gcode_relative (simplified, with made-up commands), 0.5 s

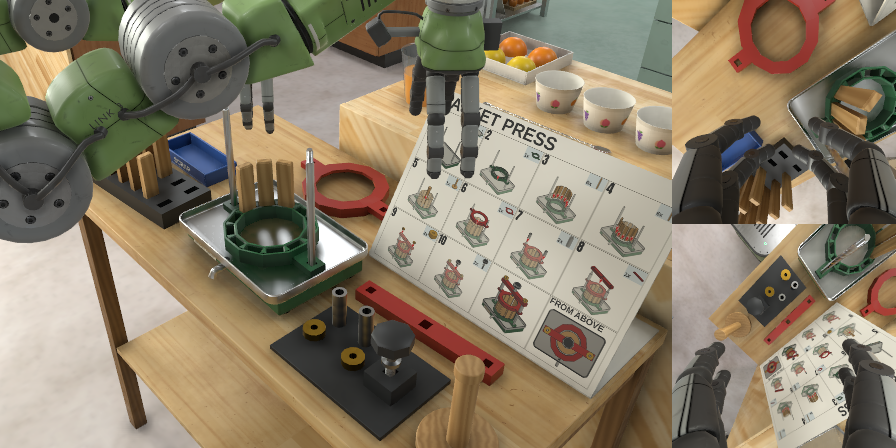R 571 -330 344, 0 1 -100, 64 77 1, 126, tips 18 -74 147, 18 74 147, -18 74 147, -18 -74 147. L 631 116 178, 0 0 -100, -60 -80 0, 53, tips 18 34 147, 18 -34 147, -18 -18 147, -18 18 147. Base. Camera -6 -782 728, 55 60 -58, 74 -67 1

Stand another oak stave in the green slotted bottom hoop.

T1 G91 G1 X-0.5 Y0.5 Z0.4
T2 G91 G1 X-87.2 Y75.8 Z-17.9 A0.1 B0.3 C26.5 S53.1
